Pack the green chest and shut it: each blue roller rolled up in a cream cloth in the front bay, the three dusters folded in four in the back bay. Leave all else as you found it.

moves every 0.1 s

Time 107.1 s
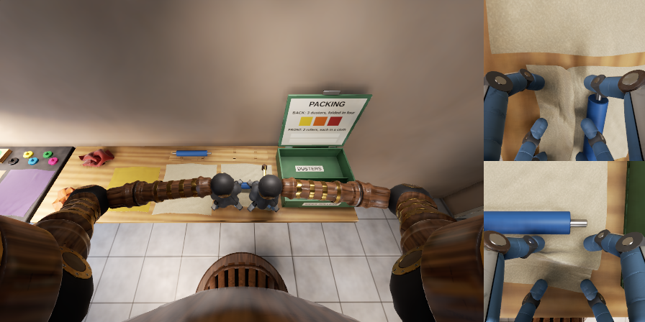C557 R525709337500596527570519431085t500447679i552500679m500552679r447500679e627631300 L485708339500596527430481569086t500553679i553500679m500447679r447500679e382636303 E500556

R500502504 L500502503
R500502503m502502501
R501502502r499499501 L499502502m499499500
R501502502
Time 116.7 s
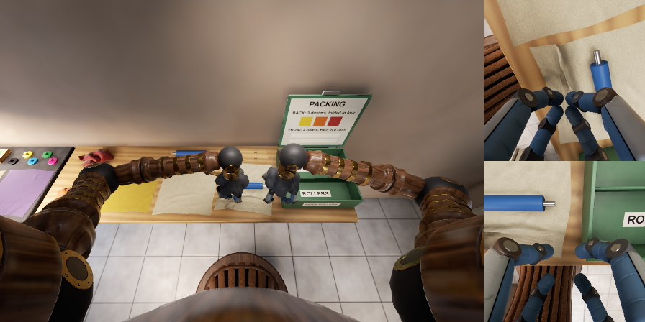C557 R540680330499600504570503428052t500464679i536500679m500536678r464500678e640618297 L492693334500600500457500590014t500517678i517500678m500484679r483500679e389627317 E500556

R535486497t500497500i503500500m500503500r497500500e526484476 L512496498500511500500r498500500
R539488498t500497500i503500500m500503500r497500500e527482473 L513497498500512500500
R541489499t500497500i503500500m500504500r497500500e527480470 L512498498500512500500i501500500m500499500
R541489500i503500500r497500500e525479469 L511498499500511499500
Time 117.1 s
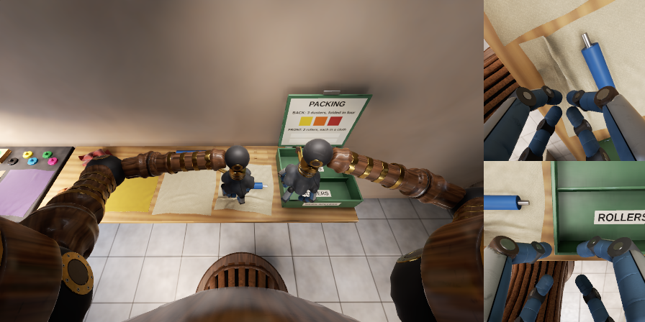C557 R557675330499600504570503428060t500460679i539500679m500539678r461500678e652610284 L498691334499600500474500597017t500518679i518500679m500482679r481500679e394624323 E500556

R540489500t500497500i503500500m500503500r497500500e523480469 L511497499500511499500t500501500i501500500m500499500r499500500
R537491500i503500500m500503500r497500500e519482471 L510498498500511500500
R534493500t500497500i503500500m500503500r497500500e515484474 L509498498500511500500t500501500i501500500m500499500
R529495501i503500500r497500500e511487478 L507498499500511499500
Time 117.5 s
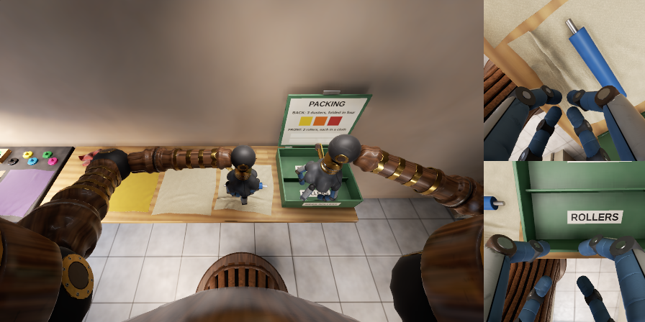C557 R574671330499600504570503429066t500457679i543500679m500543678r457500679e661601270 L502691334500600500491500600019t500519679i519500679m500481679r481500679e399621327 E500556

R522497500t500498500 L505499499500510499500
R512498499500500499500m500501500 L502500499500506500500
R502499499
hold
